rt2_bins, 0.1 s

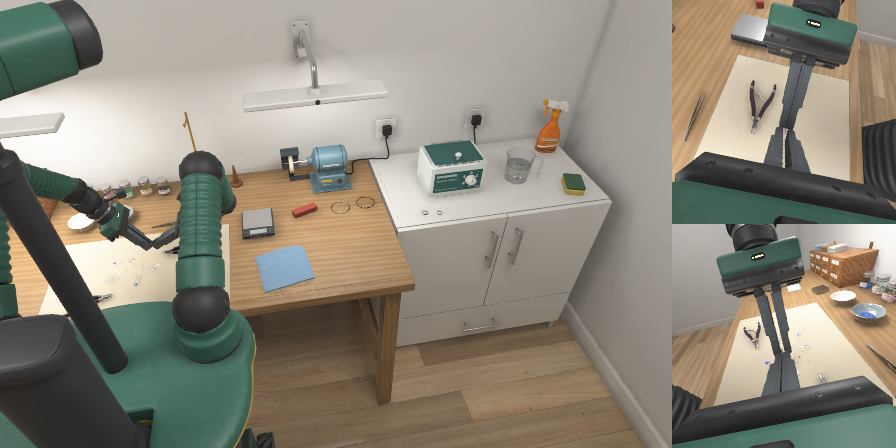R 541 8 108, 1 87 -50, 100 -1 1, 0. L 541 38 111, 0 -50 -86, -100 0 0, 7. Base. Camera -584 -385 1103, 74 -11 -66, -16 -99 -3

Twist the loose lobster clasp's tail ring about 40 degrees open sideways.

0 128 128 128 128 128 128 254 128 128 128 128 128 128 236 128 128 128
